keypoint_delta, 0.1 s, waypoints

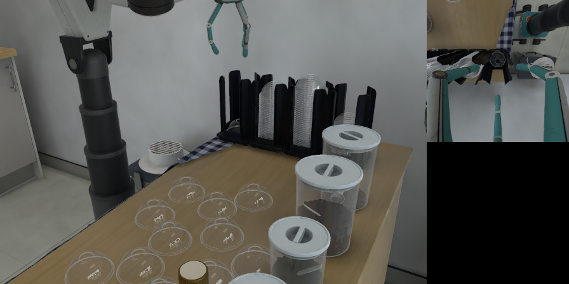R 56 270 1253, 5 100 7, -47 -4 88, 99, tips 0 -56 199, 49 28 200, -48 28 200. Base. Camera 579, -2 42 91, 100 4 0

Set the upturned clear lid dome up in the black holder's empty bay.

done
